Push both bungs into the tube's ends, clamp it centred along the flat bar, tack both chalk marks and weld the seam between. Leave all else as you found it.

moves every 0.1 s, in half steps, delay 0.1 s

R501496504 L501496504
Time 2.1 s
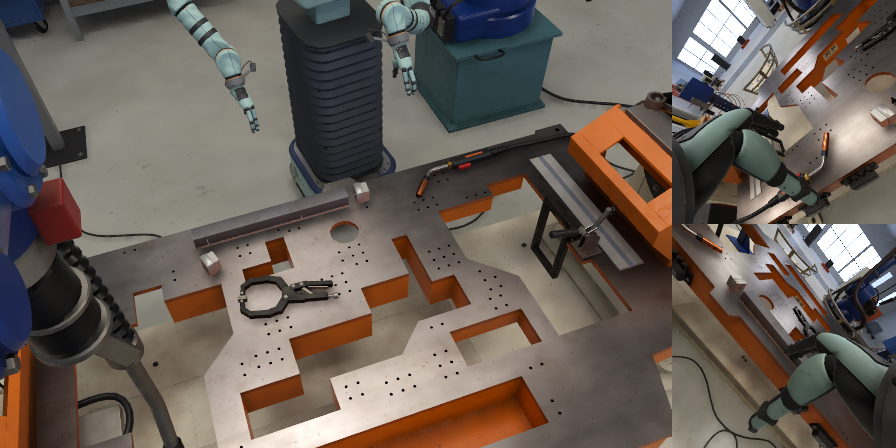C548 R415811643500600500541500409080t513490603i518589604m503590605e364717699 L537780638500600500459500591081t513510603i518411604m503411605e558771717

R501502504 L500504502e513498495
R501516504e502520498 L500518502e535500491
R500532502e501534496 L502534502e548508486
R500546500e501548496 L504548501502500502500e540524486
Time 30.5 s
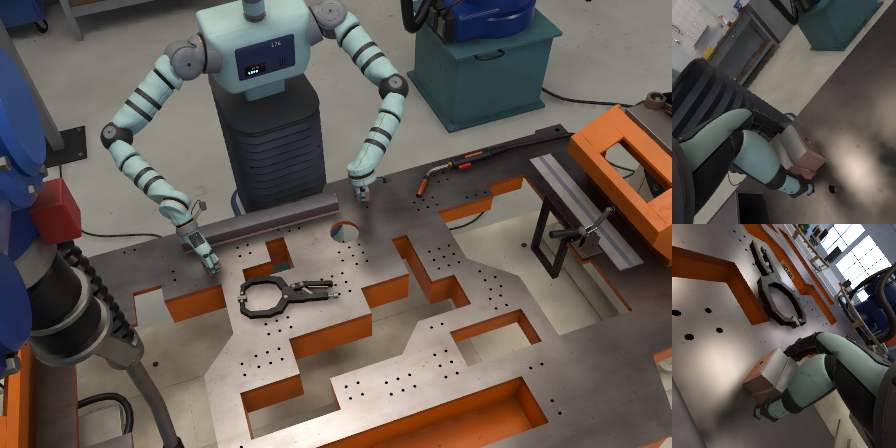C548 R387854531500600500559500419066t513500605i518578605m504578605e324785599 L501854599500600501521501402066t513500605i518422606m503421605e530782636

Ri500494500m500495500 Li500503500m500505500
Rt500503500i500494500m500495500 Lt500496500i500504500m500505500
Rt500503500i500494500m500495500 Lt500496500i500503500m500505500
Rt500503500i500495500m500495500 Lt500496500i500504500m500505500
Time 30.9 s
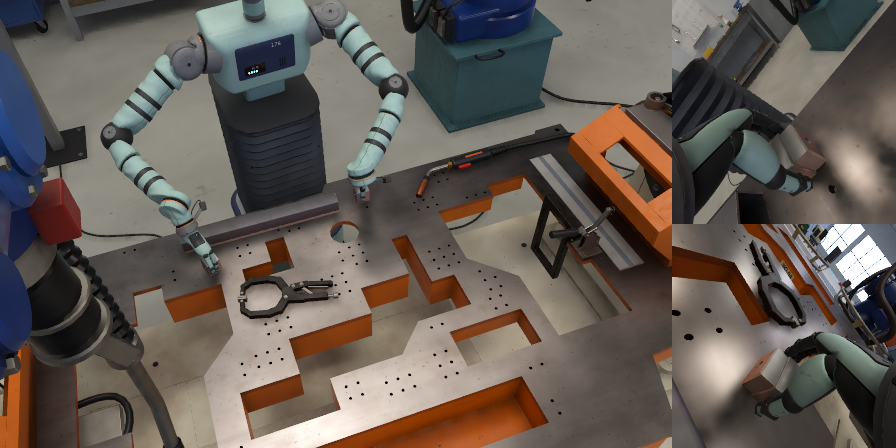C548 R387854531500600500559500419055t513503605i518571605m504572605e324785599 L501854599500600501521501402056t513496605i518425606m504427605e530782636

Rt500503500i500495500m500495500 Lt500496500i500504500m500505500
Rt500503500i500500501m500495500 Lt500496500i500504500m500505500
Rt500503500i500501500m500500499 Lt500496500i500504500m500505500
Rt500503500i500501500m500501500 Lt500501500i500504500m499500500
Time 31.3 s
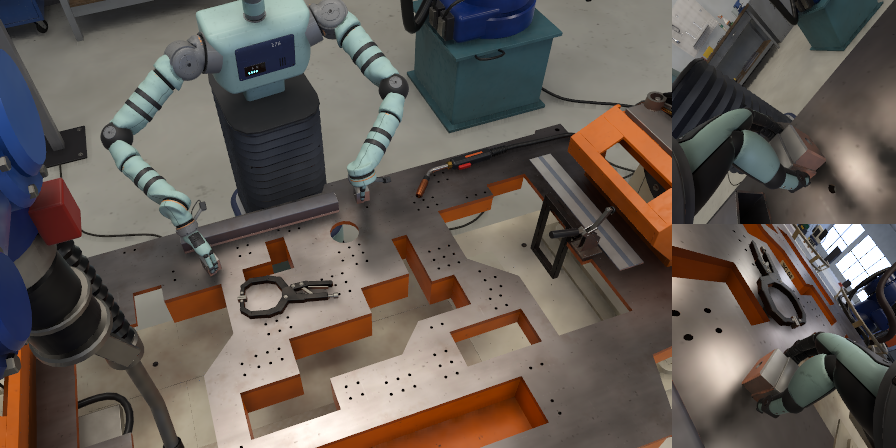C548 R387854531500600500559500419049t513507605i518569606m504568605e324785599 L501854599500600501521501402047t513492605i518431606m504433606e530782636

Rt500504500 Li500504500m500499500
Li500505500
Rt500504500 Lt500491499i500505499m500504499
Rt501514498i500490499m500494499 Lt501474496i500515497m500510498
Rt502530493i499479496m500489497 Lt503461488i499525493m500515496
Rt504541485i499472492m500484496 Lt504458486i499527492m501515496
Lt504458484i499529491m501517495
Rt504542484i500471492m500483496 L500496502
hold
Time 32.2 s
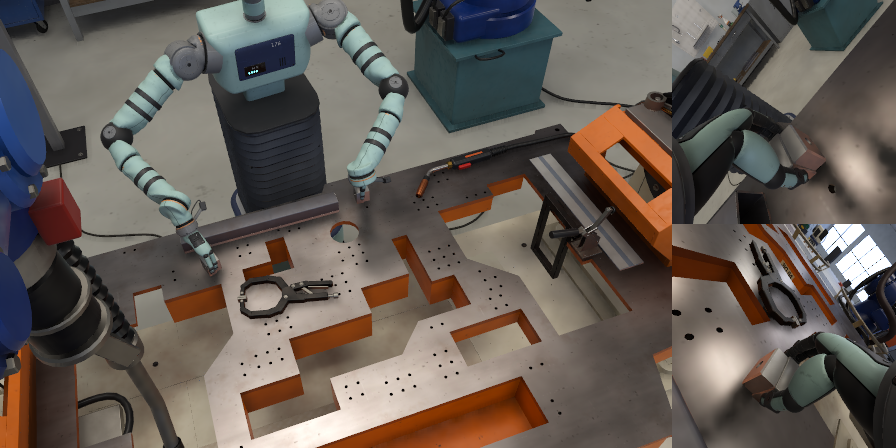C548 R387854531500600500559500419042t513512605i518567605m503567605e324785599 L501854599500600501521501402042t513489604i516434605m504434605e530782636

hold
hold
hold
hold
R503492504 L500490502
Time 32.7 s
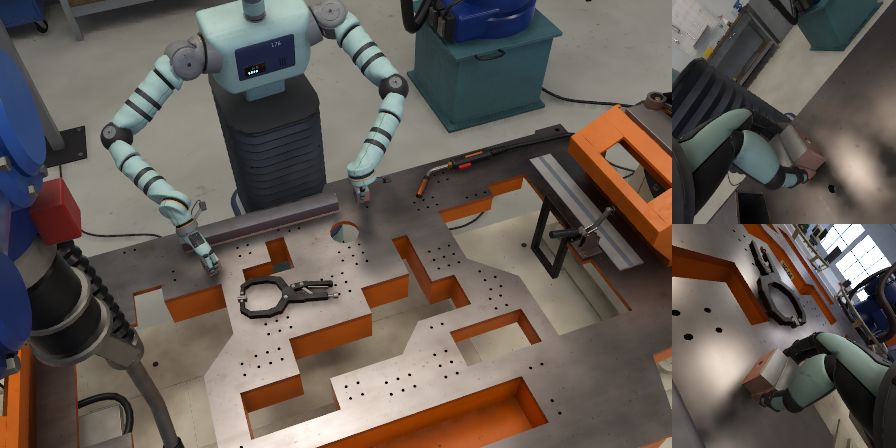C548 R387854531500600500559500419042t513512605i519566605m503567605e324785599 L501854599500600501521501402042t513489604i516434605m504434605e530782636

R503488504 L500484502500496500500
R500480502 L500478502500482500500
R500472502 L498474502500466500500
R501464504 L498470502498450500500
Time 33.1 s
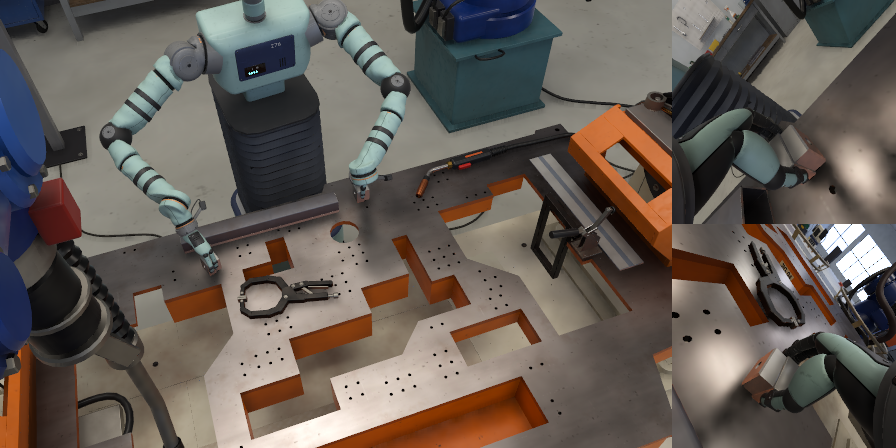C548 R387852531500600500559500419042t513512605i519566605m503567605e323784599 L501851598500600501534501406042t513489604i516434605m504434605e533780637

R499456504500502500500 L496474501498438500500
R499450504500504498500 L496480501500430500500
R497448507500504500500 L496484501500428500500
R489450508500506500500 L498484498500428500500
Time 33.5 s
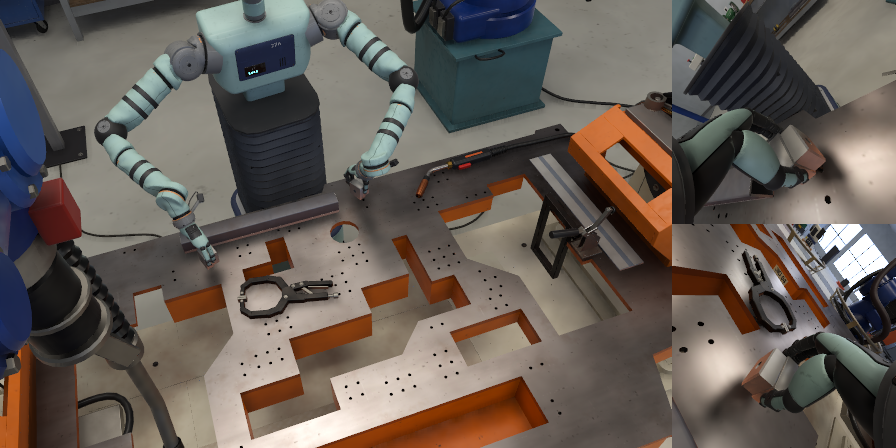C548 R386843532500600500557500418042t513512605i520566606m503567605e320779599 L500847598500600500576500435042t513489604i516434605m503434605e540780644

R482454514500508500500 L496486499500428502500
R473462520500508500500 L493490497498428502500
R464470524500508500500 L491492496498428500500
R454482527500508500500 L491492496500428500500
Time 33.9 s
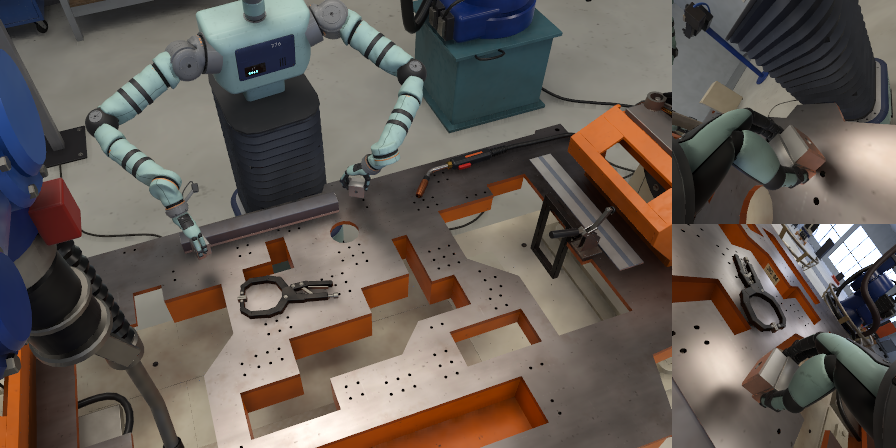C548 R380836535500600500552500415042t513512605i520566606m503567605e315771603 L498847596500600500599500484042t513489604i516434605m503434605e546780654

R449490531500510500500 L491492496500428500500t502458484m500517495e522494538
R445492531500510500500t505543483i497471491m501483495 L491494498498428500500e521492535
R445492533500508500500 L493494497498428500500e518490529
R447494533500508500500 L493498497500426500500
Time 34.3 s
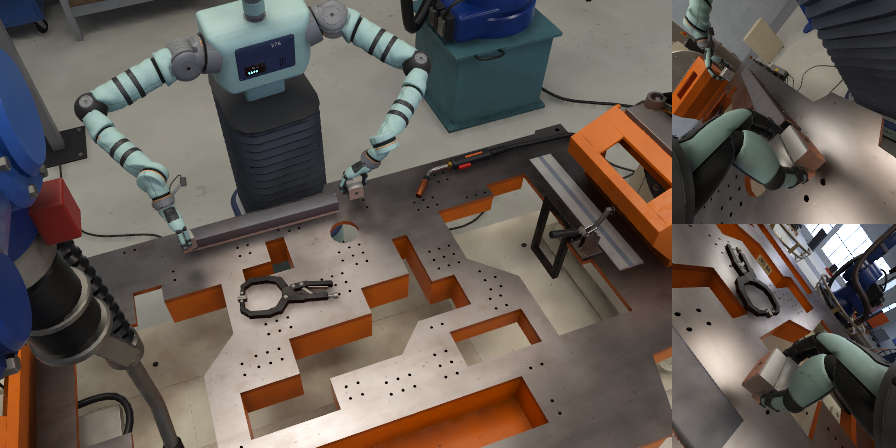C548 R369835541500600500546500411042t513512605i517566605m504567605e309762609 L496847595500600501592499538042t512489604i516434605m502434605e551779662

R447494531500510500500 L494498499498428500500
R449498531500510500500 L494500501498430500500
R455502529500510502500 L494504501498428500500
R464514524500510502500 L494506501498428500500
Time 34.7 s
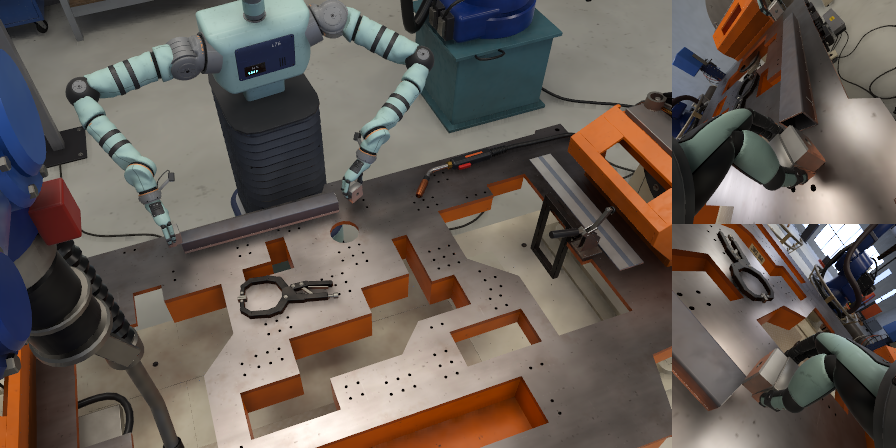C548 R357837547500600500539500408042t514512605i516566605m504567605e305754615 L495849594500600501559499581042t512489604i516434605m502434605e552781667

R473524518500510500500 L496504501498428500500
R482536514500508500500 L498504498498428498500
R490542510500508500500 L498504498498428498500
R497538507500508500500 L498504500498430498500
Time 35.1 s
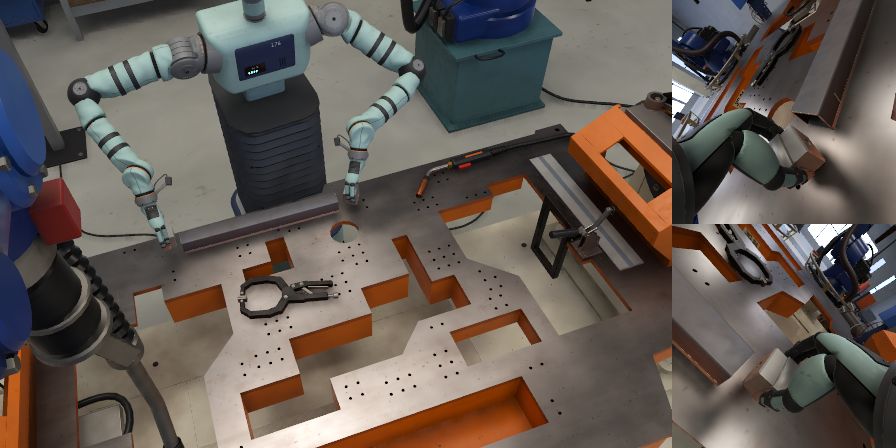C548 R353846549500600500533500406042t514512605i516566605m504567605e304762619 L495851594499600501508499600042t512489604i516434605m502434605e545795672

R499532504500506500500 L498502500498436498500
R499520504500504502500 L498500500498454498500
R501510504 L500498502500470498500
R501498504498502500500 L500496502
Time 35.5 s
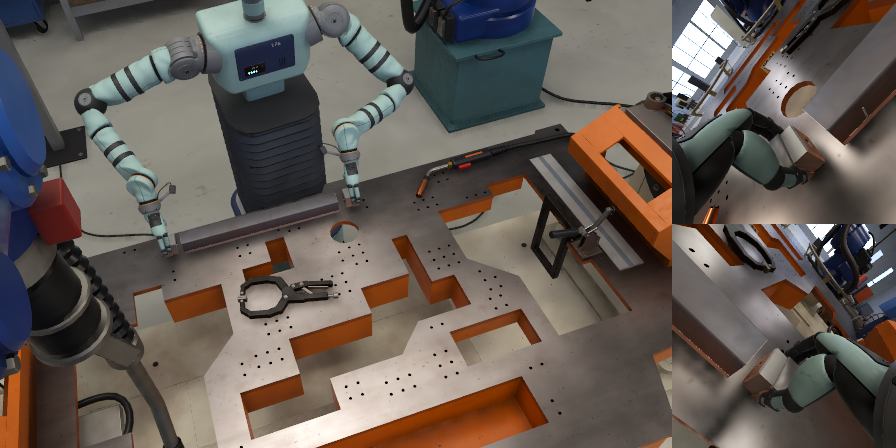C548 R352853549500600501530501405042t514512605i516566605m504567605e305770621 L494853593499600501472499596042t512489604i516434605m502434605e537805673

R501492504 L500494502498496500500
hold
hold
R500492502500500498500 L498494502
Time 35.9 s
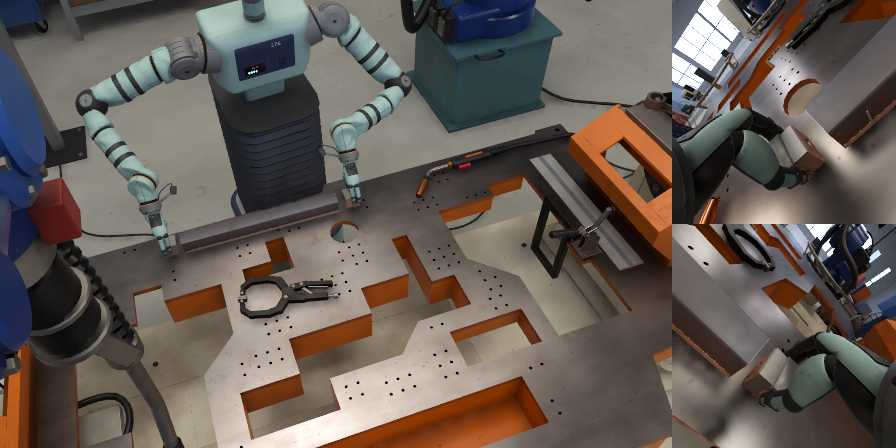C548 R352853550500600500529500404042t514512605i516566605m504567605e305771621 L494853593499600500470500596042t512489604i516434605m502434605e536806673

R502494502502498498500t503542483m500484495 L494494501
R505494503501498496500 L492494500499498504500
R505492503501498494500 L489494498497498507500
R507492505503498493500 L485496499495498507500
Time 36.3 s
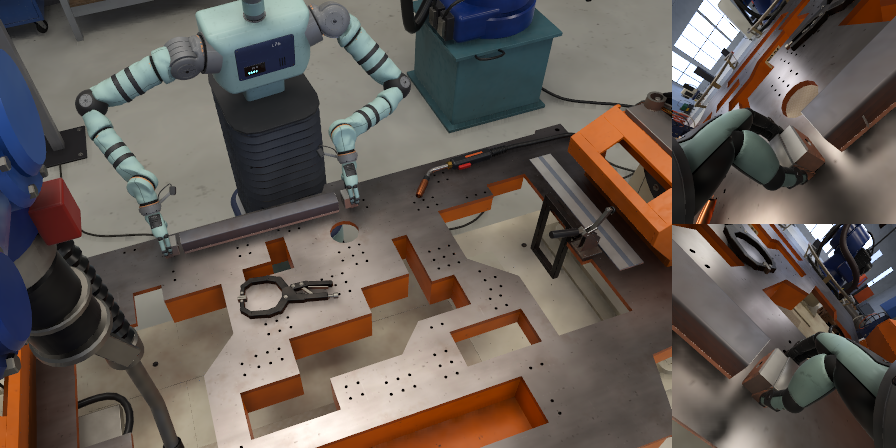C548 R353853550503600501531500405042t514512605i516566605m503567605e305770620 L492853592497600499470500595042t512489604i516434605m502434605e535807673

R509492506503498495500 L484496499
R509492506501498496500 L485494499497500505500
R509492506 L487492498
R511492506t502542483i501471491 L487494498
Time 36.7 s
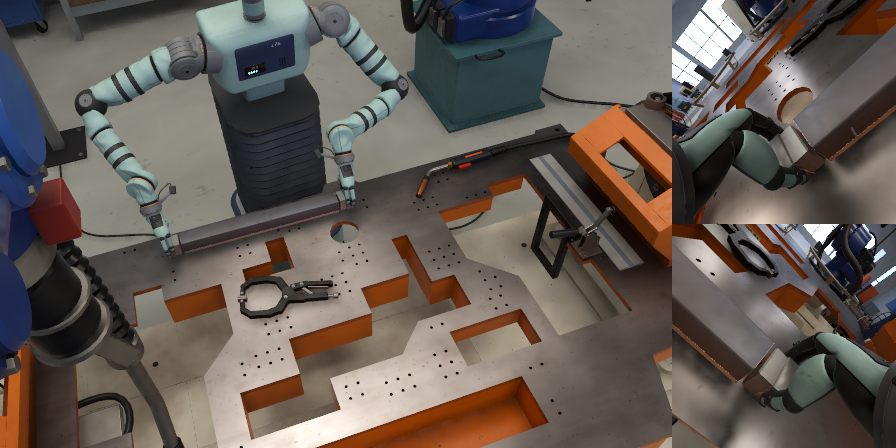C548 R355853550506600503532500405042t514512605i516566605m503567605e305770620 L489853591494600497469501595042t512489604i516434605m502434605e533808673

R513492506 L487494498
R516490507 L487492498
R516490507 L487492498
R518492509500500502500 L485492499500500498500
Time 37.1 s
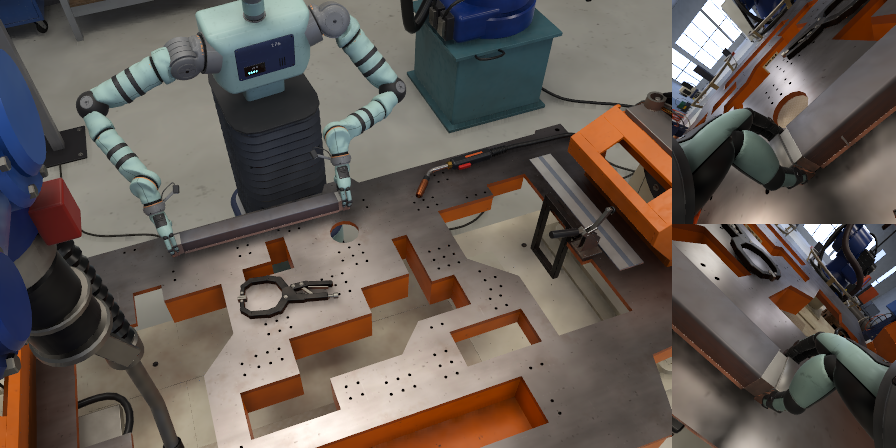C548 R358853551506600503532500405042t509512604i518566605m504568605e305772620 L486854590494600497469501595042t512489604i516434605m502434605e531810671

R518490509498500502500 L485492499
R516490509 L487492498
R516492509500500500500t508542484i499472491 L490492500500500498500
L490492500
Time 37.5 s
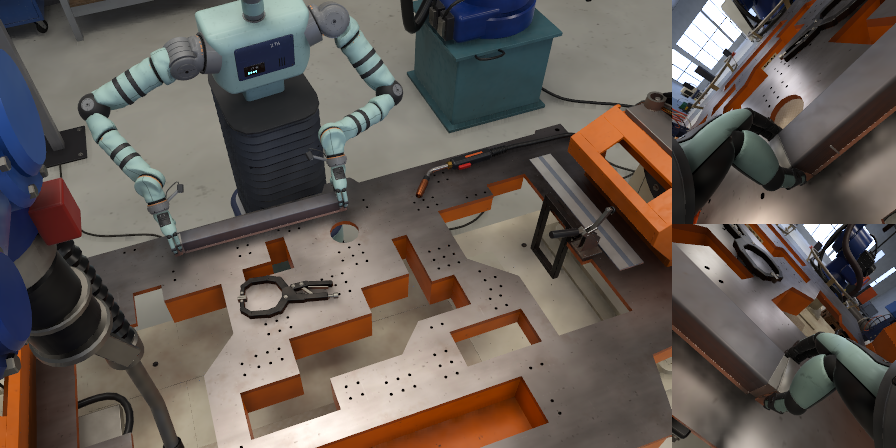C548 R360854552504600502531500405042t507512604i517566605m503568605e306774621 L484854590496600498469501595042t509489604i515434605m502434605e529811669

R514490507
hold
hold
R507490505 L496492503
R503494504500498500500t507533491i501478495m501487497 L501492504
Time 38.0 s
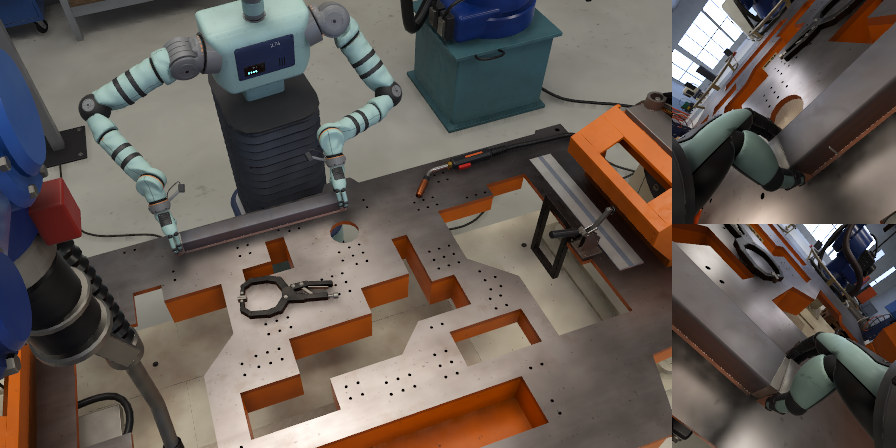C548 R360854552504600502531500405042t506512604i515566605m503568605e306774621 L483854590496600498468501595042t509489604i515434605m502434605e529811669

R503494504t502512499i501492499m500496499
Rt499500500i500501500m500501500
Rt499499500i500502500
Rt500499499m500502500
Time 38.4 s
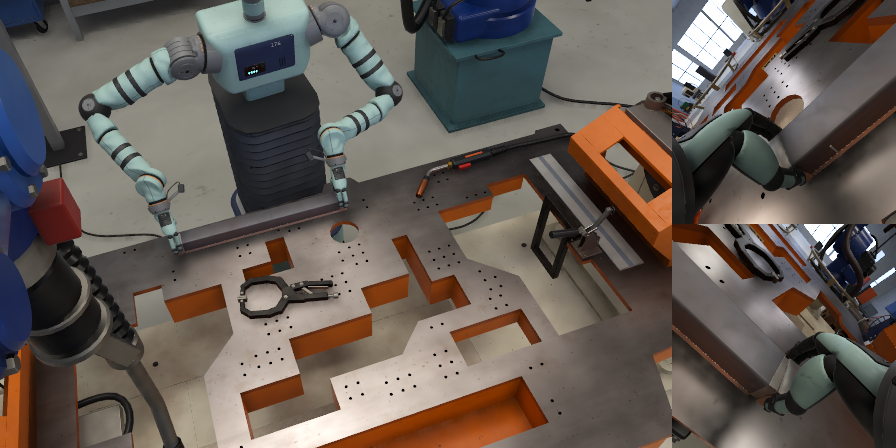C548 R360853552504600502532500405046t506509604i516567605m503569605e306774621 L484853590496600497469501595042t510489604i515434605m502434605e529811669

Rt500499499i499502500m500503500
Rt502496499i500505500m500506500
Rt505489500i501511500m500510500
Rt505492501i502509500
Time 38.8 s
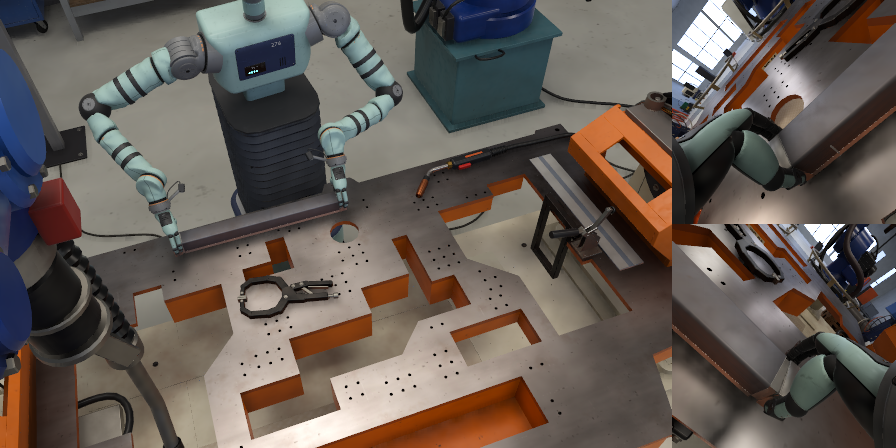C548 R361853552504600502532500405053t506506603i515571605m503573605e306774620 L484853590496600497469501595042t510489604i515434605m502434605e529811669

Rt504497501i502504500m501503500
R496496503t503501501i501499500m501499500
R488496500i501498500m500498500
R481496498t501502500m500498500 Lt507458484i502529491
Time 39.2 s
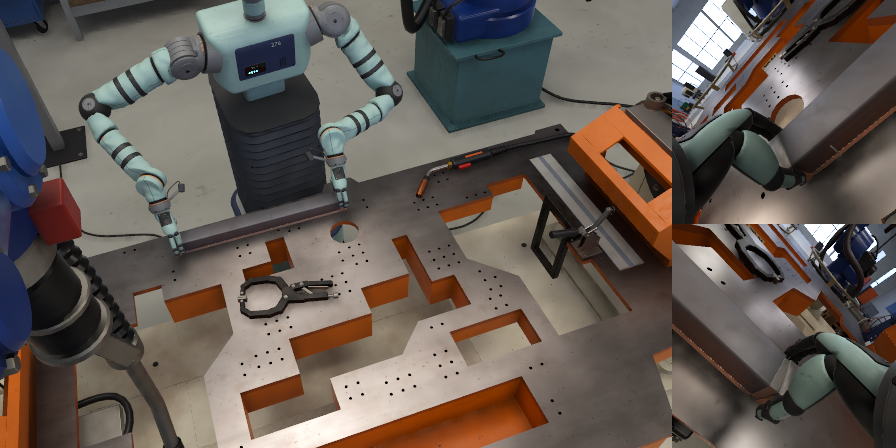C548 R360853552504600502532501405064t512501604i517577605m504578605e306773620 L484853590496600497469501595042t510489604i515434605m502434605e529811669

R485496497t501501500
hold
R500496502
Rt500503500i500497500m500497500
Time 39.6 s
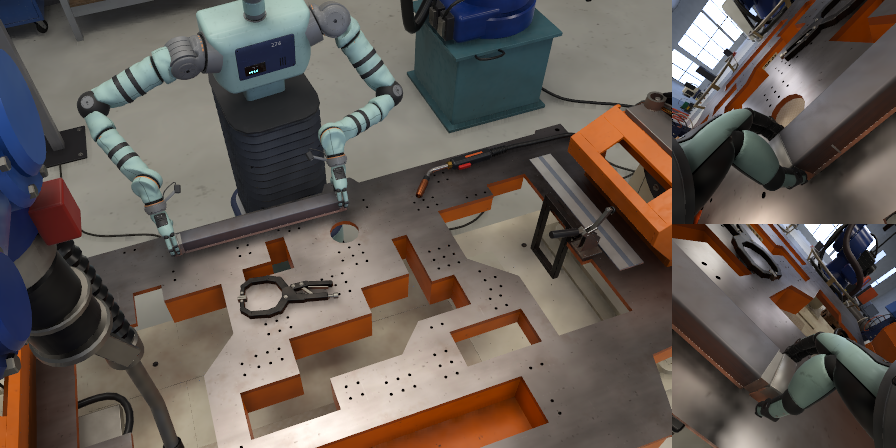C548 R358853551504600502532501405062t513502604i518576605m503577605e306772620 L484853590496600497468501595042t512489604i519435605m503434605e529811669

Rt500505500i500495500m500495500
Rt500505500i500495500m500495500
Rt500505500i500495500m500495500
Rt500505500i500495500m500495500
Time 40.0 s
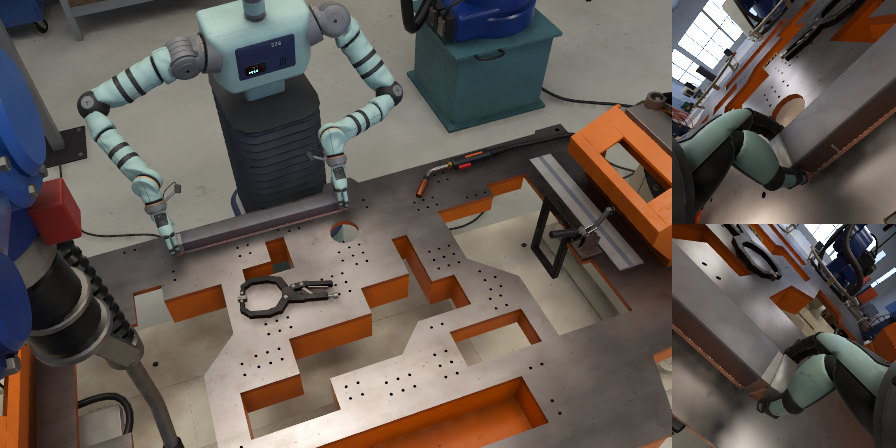C548 R358853551504600502532501405051t513507604i518571605m503571605e306772620 L484853590496600497468501595042t512489604i519435605m503434605e529811669

Rt500505500i500495500m500495500
Rt500504500i500495500m500500499
Rt500507500m500497500
Rt502524496i500485498m500492499 Lt507458484i498528491
Rt503538488i499475494m500486497
Rt504541485i499472492m500485496
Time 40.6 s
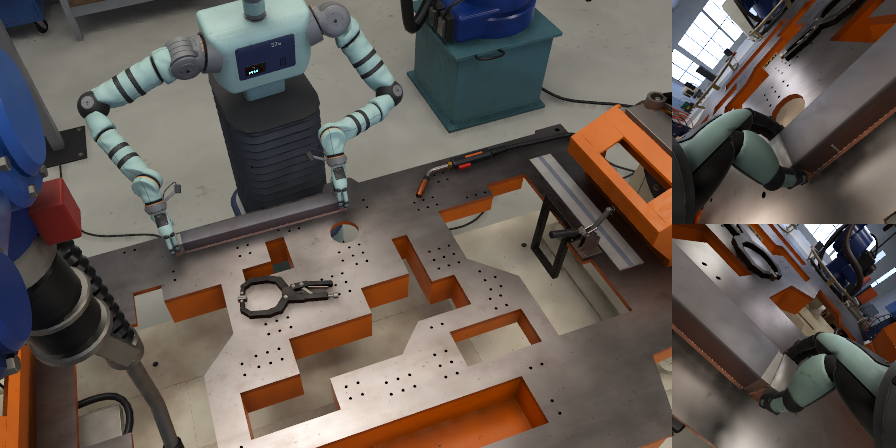C548 R358853551504600502532501405043t513512605i518567605m503568605e306772620 L484853590496600497469501595042t512489604i518434605m503434605e529811669

R505498503t504542484i499471491m500482495
R509498504 L492492502
R513496506
R516498507t506542483 L490492502
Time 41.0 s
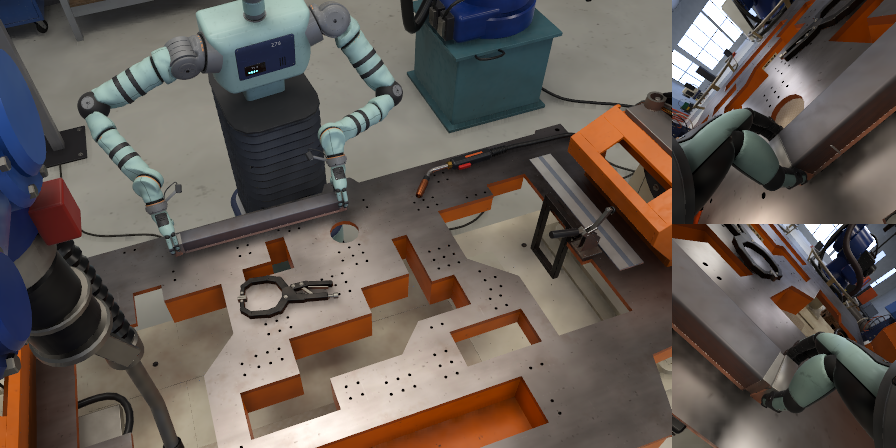C548 R359853551503600502532501405042t511512605i517567605m502568605e306773620 L484853590496600498469501595042t511489604i517434605m503434605e529811669

R518498509 L490492500
R520496508
hold
hold
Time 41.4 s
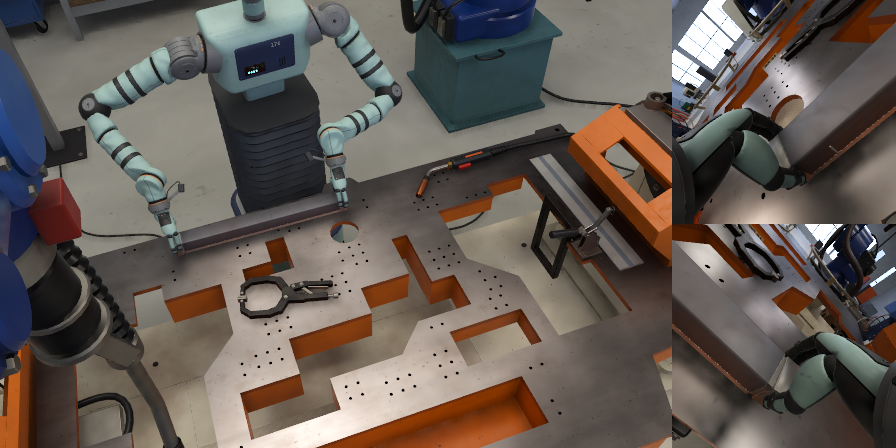C548 R360853552503600502531501405042t509512604i516566605m502567605e306774621 L484853590496600497469501595042t510489604i517434605m502434605e528811669

R511498506 Lt510458484m501517495
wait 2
R505496503 L495492503
R500496502t505533491i501478495m502488497 L499492504
Rt501512498i500492499m501496499
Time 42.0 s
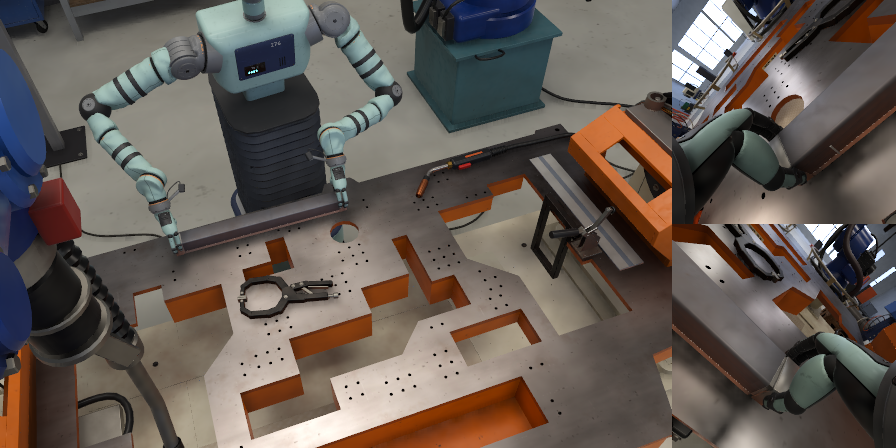C548 R360853552504600502531501405042t510512604i517566605m502567605e306774621 L484853590496600497469501595042t511489604i517434605m502434605e529811669

Rt499500500i499501500m499500500 L498494502
Rt499499500i499501500m499501500
Rt499499500i500502500m499502500
Rt500499500i500502500m500503500
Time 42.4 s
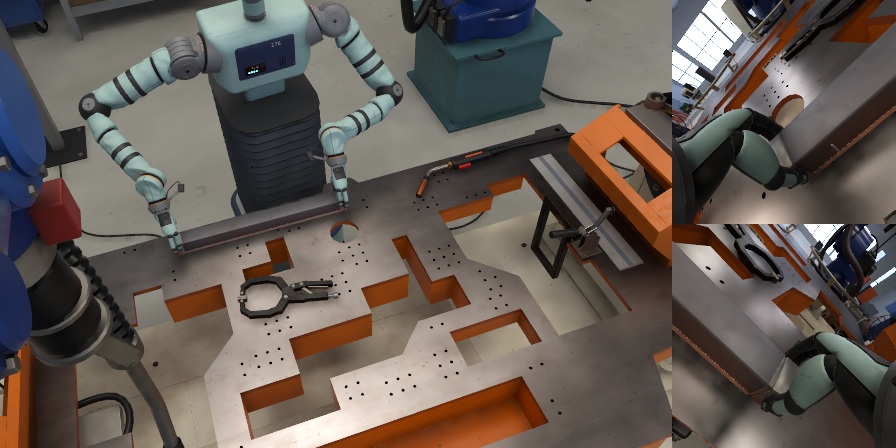C548 R360853552504600502532501405047t509508604i516568605m501569605e306774620 L484853590496600497469501595042t512489604i518434605m503434605e529811670

Rt501495499i500506500m500506500
Rt503489499i501511500m501510500
Rt503492500m502509500
Rt503496501i501504500m502504500
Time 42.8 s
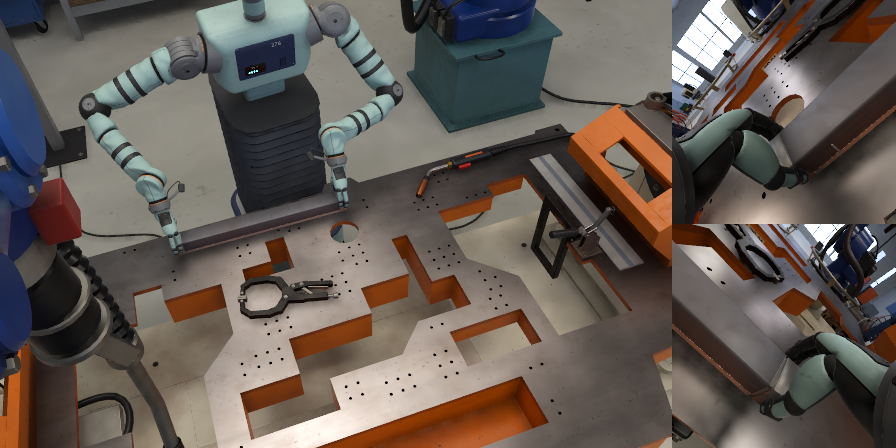C548 R360853552504600502532501405062t510501604i516576605m502577605e306774620 L484853590496600497469501595042t513489604i518434605m503434605e529811670

R496498503t502501501i501499500m501499500
R488500500501500494500
R479500498504502489500
R467500498505504483500
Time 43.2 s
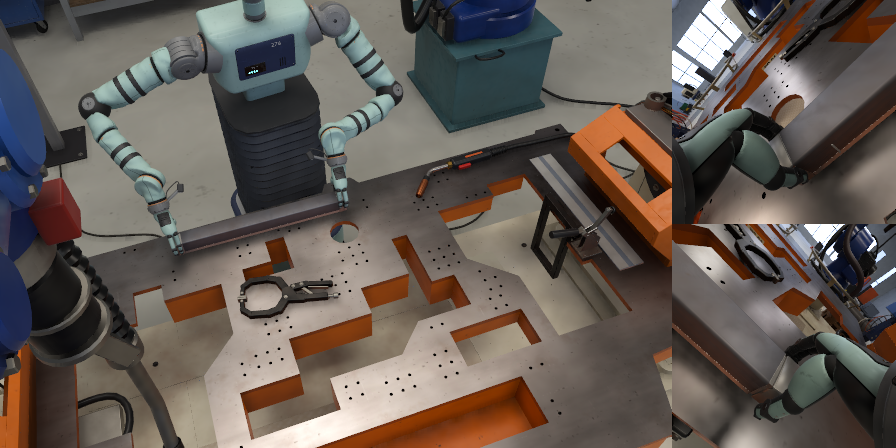C548 R359854552507600503532500405064t513500605i517577605m503578605e305772620 L484853590496600497469501595042t513489604i518434605m503434605e529811669

R457502500504504481500
R460502514503502485500
R471504528502502491500
R485504536 L496492503
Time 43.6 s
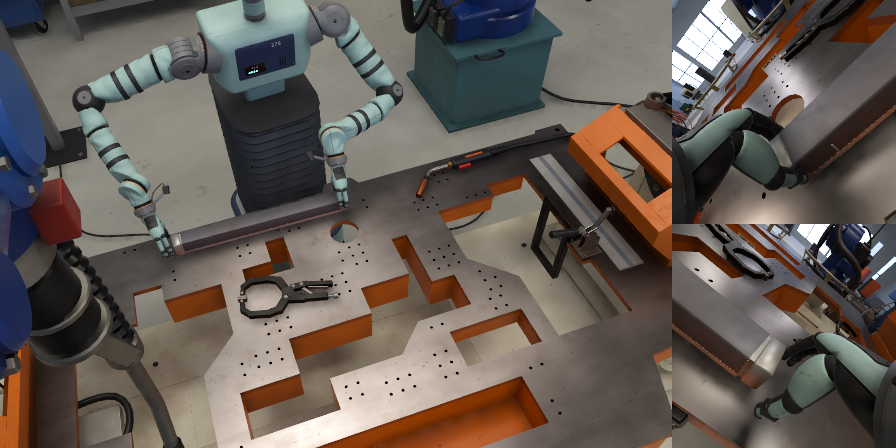C548 R351855553519598506530500404064t513501605i517577605m503577605e304764620 L484853590496600497469501595042t513489604i518434605m503434605e529811670

R495502536500500498500
R505500525
R511498514
R514498507
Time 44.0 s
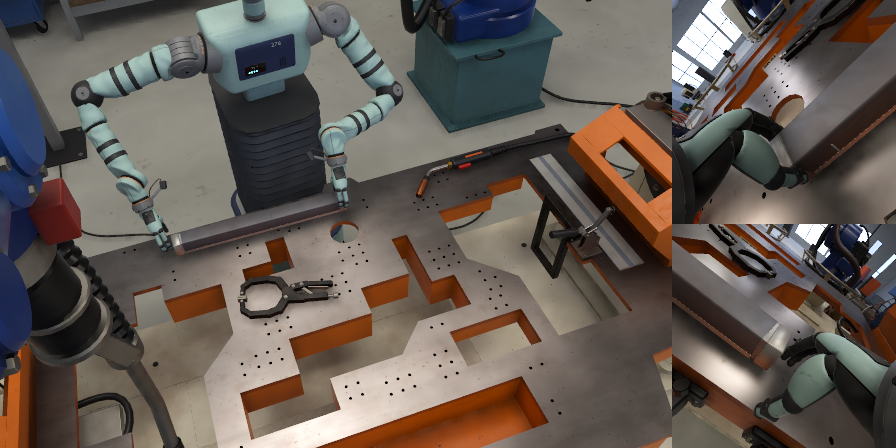C548 R351856559520598506529500404064t513501605i517577605m503577605e302766625 L484853590496600497469501595042t513489604i518434605m503434605e529811670

R512496508 L494494501
R512496508 L492494502
R513498506i502500500 L490492500
R511498504
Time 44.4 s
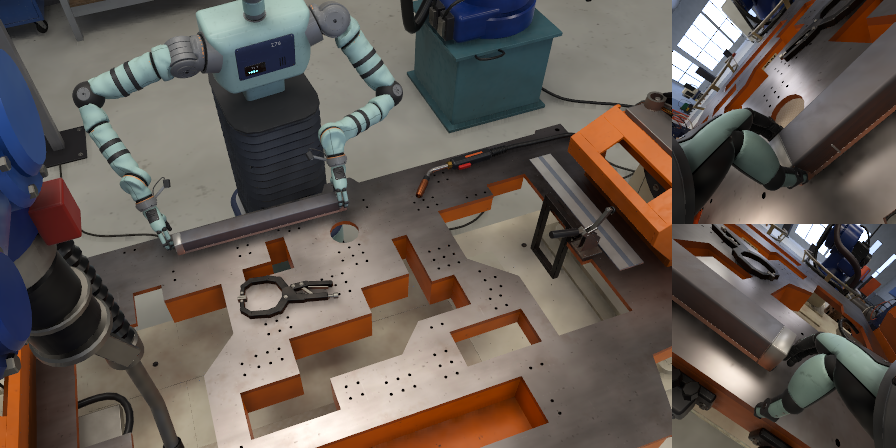C548 R353856560520598506529500404064t513501605i515577605m503577605e302768626 L484853590496600497469501595042t512489604i517434605m502434605e529811669

R511496504i503501500 L490494500
hold
hold
Ri505501501
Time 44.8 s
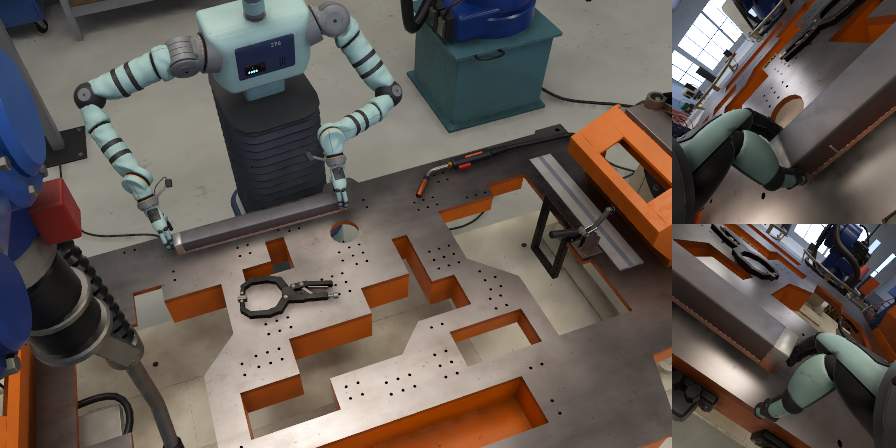C548 R353856560520598505528500404063t513501605i514576605m503577605e302769627 L484853590496600497469501595042t511489604i517434605m502434605e528811669

Ri506501501
Rt500497500i507504501m500503500 L492498502t508467491i500522495m501513496
R502498502i508506500m500504500 L496498503t503488499i500508499m500505499
R496498499i509506500 L499496504t500501500i500499500m500499500
R489496494i508506499 L501498504t500501500i500499500m500499500
R485494489499498504500i507505499 Lt500501500i500499500m500499500
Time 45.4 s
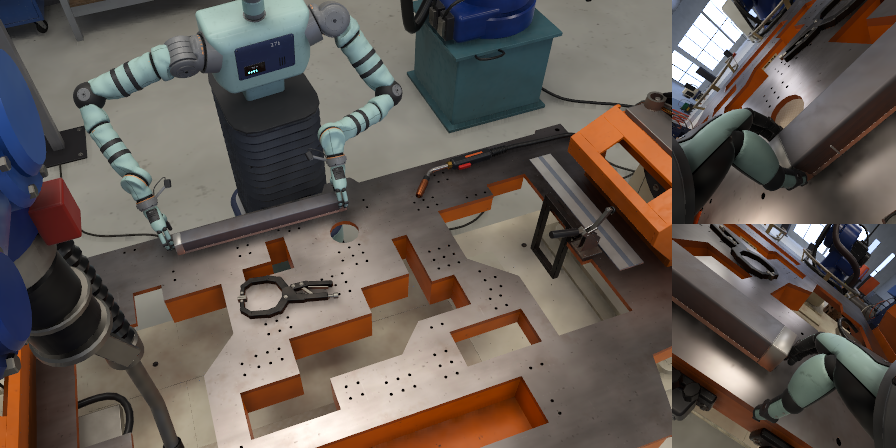C548 R352856559520598506528500404070t513498605i519580606m503581605e302767625 L484853590496600497469501595046t511491604i517433605m502432605e529811669

R492494479498498509500 Lt500502500i500498500m500498500
R500492471496498511500i497499500 Lt501505499i500495500m500495500
R508492470495500515500i494498500 Lt502509500i501488500m501488500
R517494472495500517500i495497500 Lt502511500i501486500m501486500
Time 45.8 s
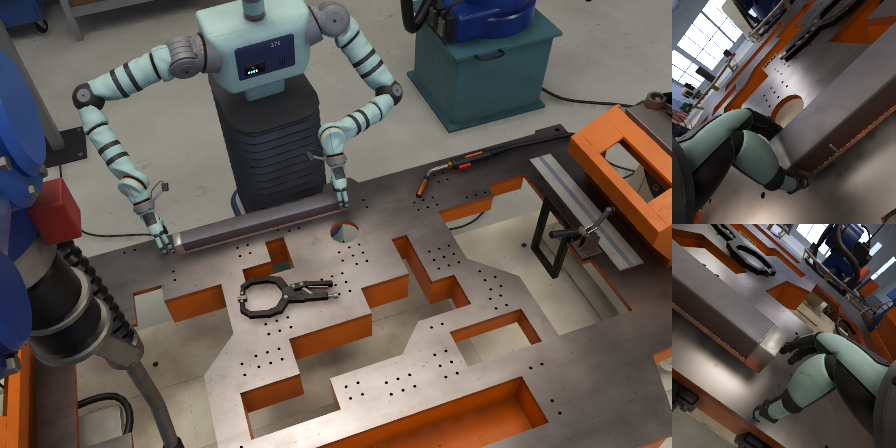C548 R351855554514599504529500404071t513498605i522583605m503581605e304769623 L484854590496600497469501595053t511495604i517429605m502428605e529811670

R532496486496498519500 L500496502t501507500i501491500m501491500
R547496501494500522500 L500496500i500499500m501498500
R557496511492500522500 L492498500499500504500i500502500
R561498518492500522500 L483500497498500509500t500500501
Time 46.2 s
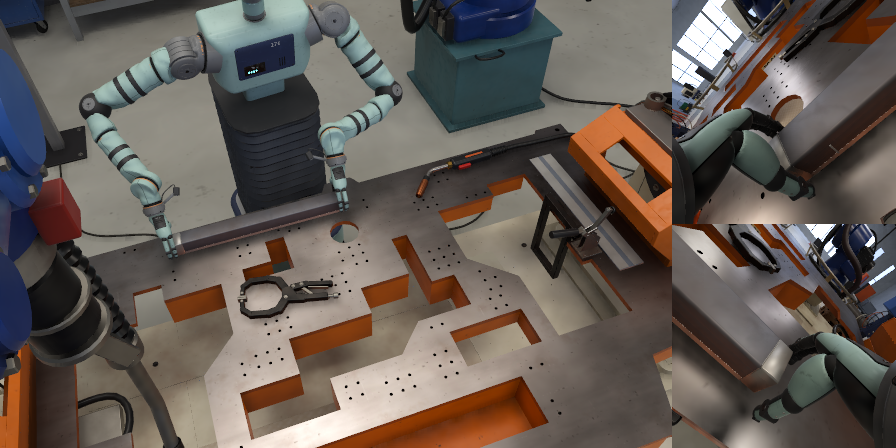C548 R358856551499600500530501404070t513498605i518580605m503581605e307780623 L483854590495600497469501595072t512503604i518418606m503418606e528811669

R564498522493500524500 L470504494497500515500
R563498520493500524500 L457506490494502520500t501499500e488506490
R561500520492500522500 L451506487494502524500e485506489
R559500519494500522500 L453504487494502522500e482508491
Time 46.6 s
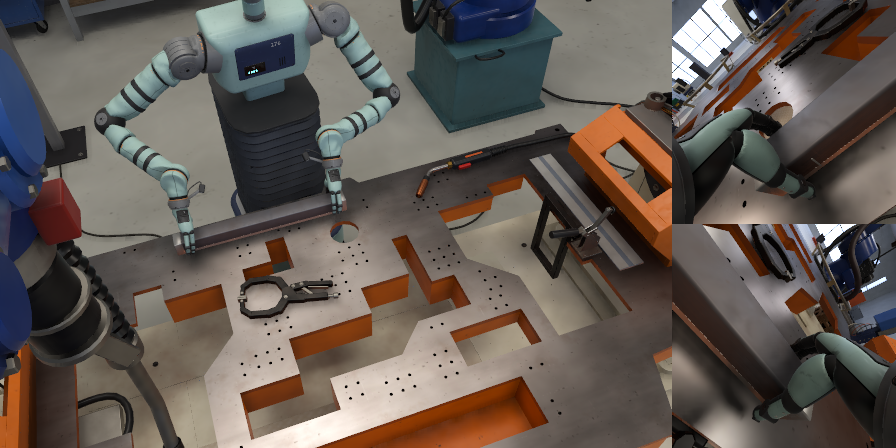C548 R371856555482598494529500404070t513498605i518580605m503581605e315794622 L475855588483598494470500595071t513502605i517419605m503418606e525813668

R546498517495500517500 L464502491495500517500e485506495
R531496512496500511500 L477502496496500511500
R516496507 L488500500497500507500
hold
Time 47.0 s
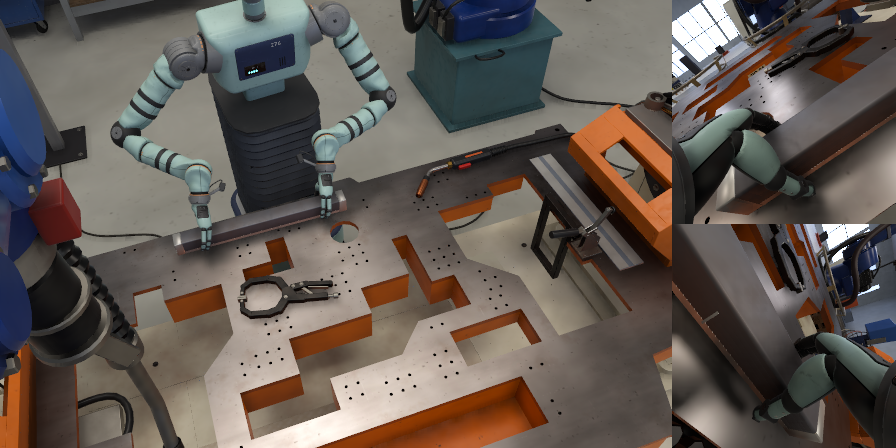C548 R380856558471595491529500404070t513498605i518580605m503581605e322802622 L468856585472596492470500595071t513502604i517419605m503418606e523814667

hold
Rt500502500i500496500m500498500 Lt500496500i500502500m500502500
Rt500504500i500494500m500495500 Lt500494500i500504500m500504500
Rt500504500i500494500 Lt500494500i500504500
Rt500504500i500494500m500495500 Lt500494500i500504500m500504500
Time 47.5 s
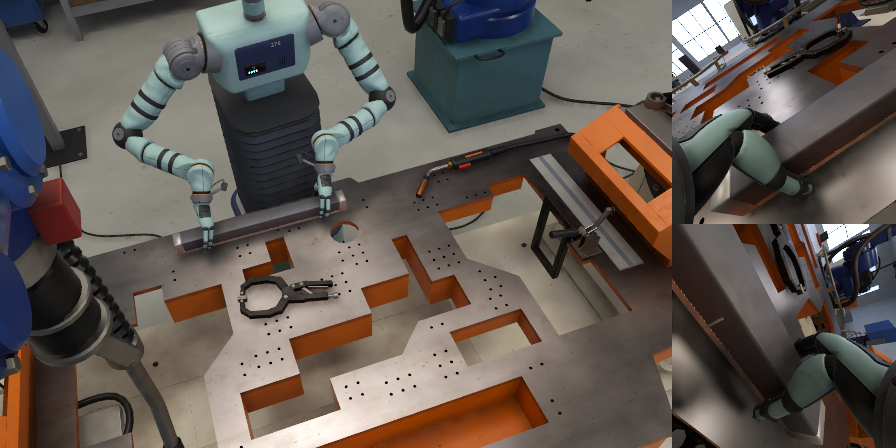C548 R380856558471595491529500404064t513500605i518576605m503578605e322802621 L468856585472596491470500595064t513498604i517422605m503421606e523814668

Rt500504500i500494500m500495500 Lt500494500i500504500m500504500
Rt500504500i500494500m500495500 Lt500495500i500504500m500504500
Rt500504500i500494500m500495500 Lt499495500i500504500m500505500
Rt500504500i500495500m500495500 Lt499496500i500504500m500505500
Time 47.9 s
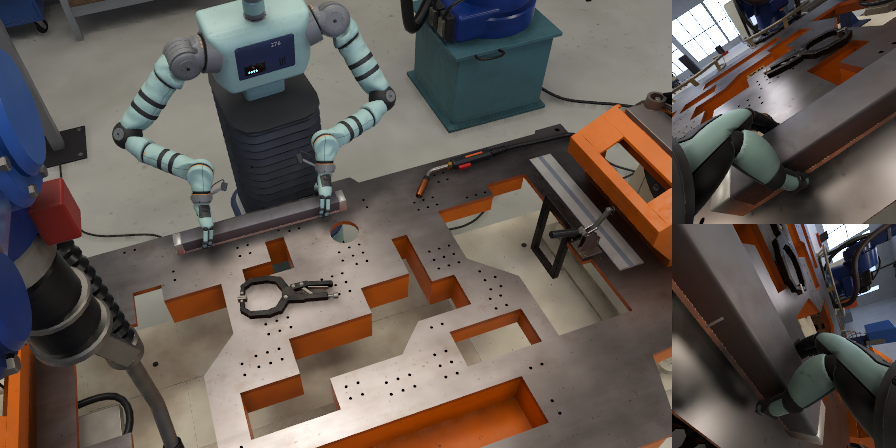C548 R380856558471595491529500404053t513505605i518569605m503572605e322802621 L468856585472596491470500595053t513492604i517427605m503426606e523814668

Rt500504500i499500500m500495500 Lt500496500i500505500m500505500
Rt500504500m500495500 Lt500501500i500505500m500505500
Rt500504500i500501500m500499500 Li501500500m500501500
Rt500507500i500494500m500497499 L500496502t501484498i500509499m500505499
Rt501524496i500482498m500491498 Lt502467492i500519496m500510497
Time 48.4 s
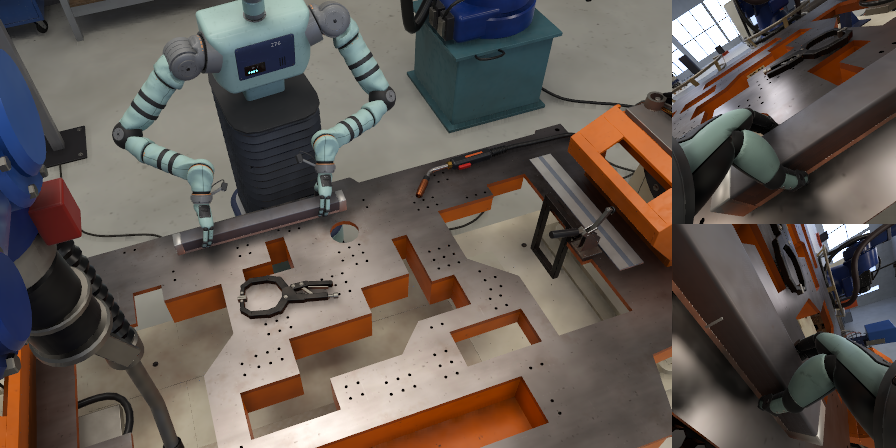C548 R380856558471595491529500404048t513509605i518569605m503569606e322802621 L468856585472596491470500595048t513491604i518430605m503430606e523814668

Rt503538489i499474494m501485496 Lt504458485i499528493m500516496
Rt504541486i499472492m501484495
Rt504542484i499470491m501482495 Lt504458484i499529492m501517496
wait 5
L502496502
hold
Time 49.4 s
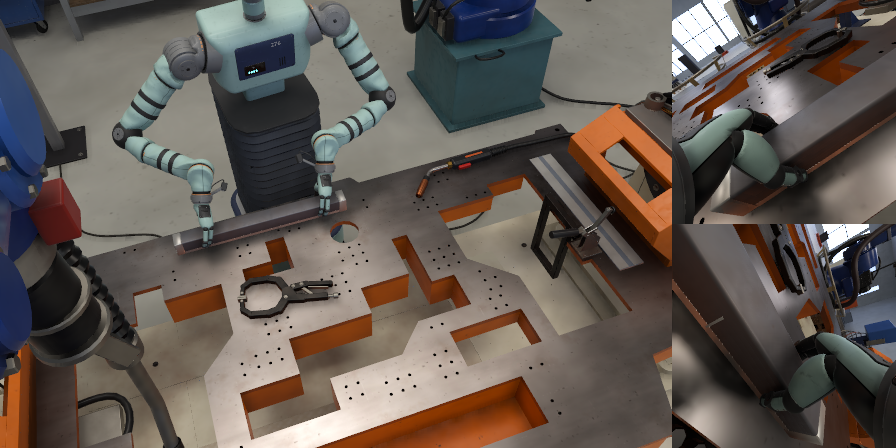C548 R380856558471595491530500404043t513511605i517567605m504567605e321802622 L468856585472596492470499595043t513488605i517432605m504431605e523814668

hold
R502496502505500503500 L502496500504500501500
R502494500509500504500 L504494497509500502500
R503494495515500505500 L503494495515500505500
R503492493524500507500 L505492493522500506500
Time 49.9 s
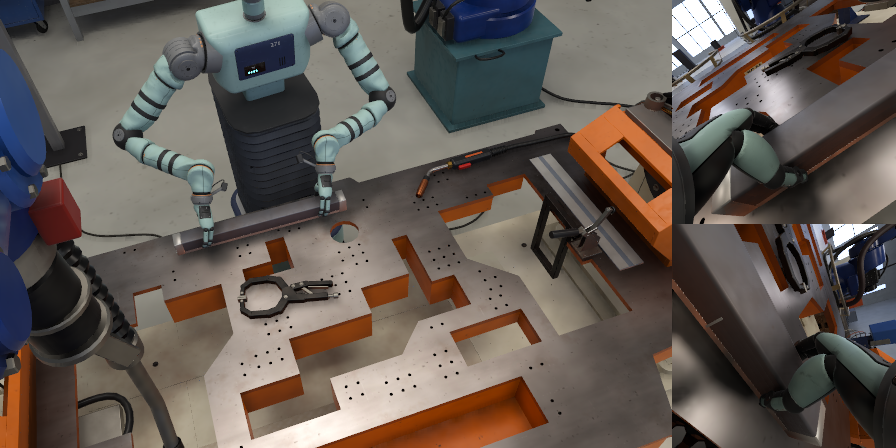C548 R380856558469595497530507405043t513510605i517566605m504567605e323802619 L468856585470595498470493595043t512488605i517433605m504432605e523813665

R503492493528500509500 L507492493528500509500
R504492491531502510500 L506492491531500510500
R504492491533502510500 L506492491532500508500
R504492491533500510500 L506492491532500508500
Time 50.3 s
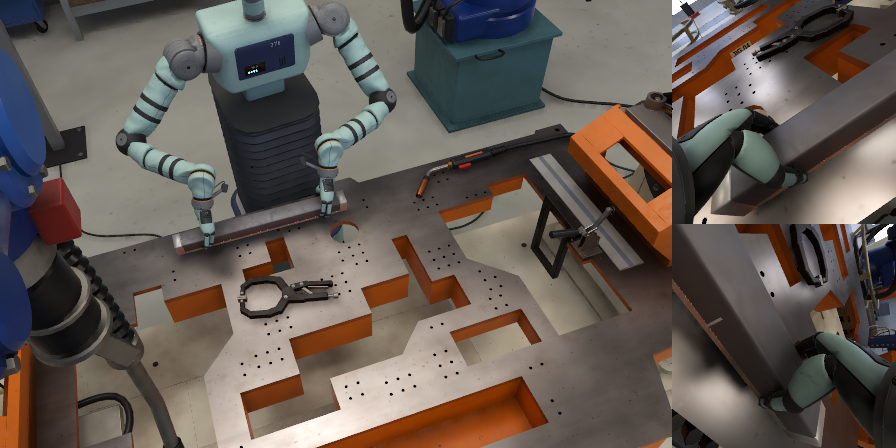C548 R380855556462591517528529409043t513510605i517566605m504567605e328802611 L468855584464591518471471591043t512488605i517433605m504432605e523809657

R504494491533500510500 L506494491531500510500
R505494493531502510500 L506496491531500510500
R505494493531502510500 L506496491533500510500
R503496493531500510500 L506496491532500508500t505457483m499516496
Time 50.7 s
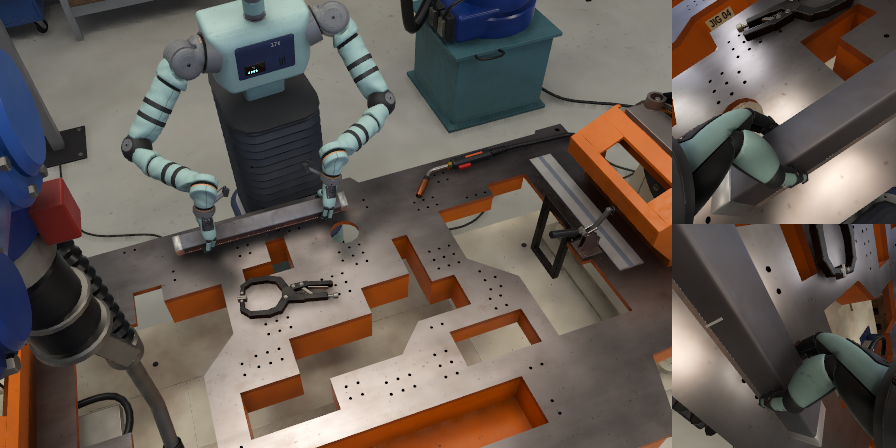C548 R381854555456582537526551418043t513510605i517566605m504567605e335801602 L469854582457582538474449582043t513489605i517433605m504432605e521805649

R503494493528500509500 L505494493528500509500
R503492495526502507500 L505494495526500507500
R502488500524502507500 L504490499522500506500
R500484502520500506500 L502484502520500506500
